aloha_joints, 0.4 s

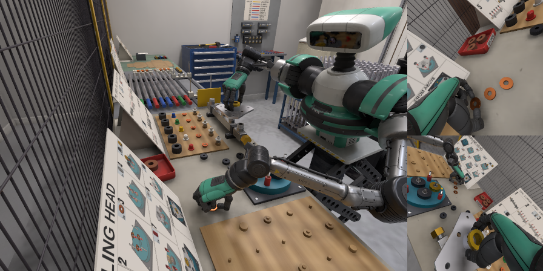R joints 112 78 -78 139 86 -73 38, 407 -167 155, 0 1 -100, 90 44 0, 39, tips 15 19 124, 24 73 125, 6 74 125, -10 43 55, -22 42 51. L joints 63 40 -44 88 59 -68 2, 634 180 -6, 0 0 -100, -87 50 0, 14, tips 17 -27 106, 17 -67 108, 7 -44 65, -10 -41 58, -22 -41 52. Torso joints 191. Base. Camera 807 591 480, -29 -83 -48, -95 32 1
[1.092, 0.695, -0.767, 1.528, 1.021, -1.194, 0.031, 0.14, 0.017, -0.027, 0.106, 0.017, -0.067, 0.108, 0.007, -0.044, 0.065, -0.010, -0.041, 0.058, -0.022, -0.041, 0.052, 1.948, 1.357, -1.364, 2.428, 1.503, -1.269, 0.671, 0.41, 0.015, 0.019, 0.124, 0.024, 0.073, 0.125, 0.006, 0.074, 0.125, -0.010, 0.043, 0.055, -0.022, 0.042, 0.051, 0.191, 0.000, 0.000, 0.000]

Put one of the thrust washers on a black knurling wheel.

[1.178, 0.714, -0.721, 1.598, 1.118, -1.329, -0.013, 0.00, 0.017, -0.030, 0.105, 0.018, -0.064, 0.107, 0.007, -0.045, 0.064, -0.010, -0.043, 0.057, -0.021, -0.040, 0.052, 1.950, 1.356, -1.362, 2.428, 1.506, -1.271, 0.672, 0.25, 0.019, 0.053, 0.113, 0.022, 0.055, 0.120, 0.006, 0.058, 0.120, -0.010, 0.044, 0.055, -0.022, 0.042, 0.051, 0.192, 0.000, 0.000, 0.000]
